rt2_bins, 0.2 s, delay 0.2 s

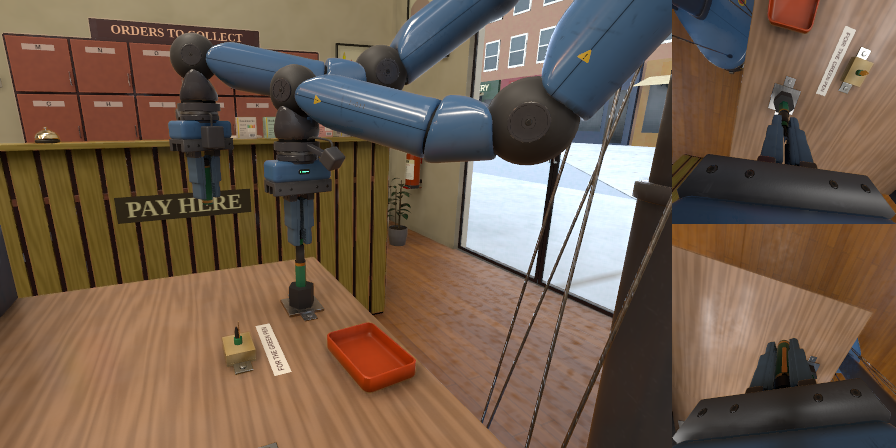R 683 -150 186, 0 0 -100, -71 -71 0, 18. L 515 -51 126, 0 0 -100, 91 41 0, 10. Base. Camera 501 550 309, -7 -96 -26, -100 8 -1

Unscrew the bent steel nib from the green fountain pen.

0 128 128 128 128 128 128 255 128 128 128 128 129 213 254 128 128 128
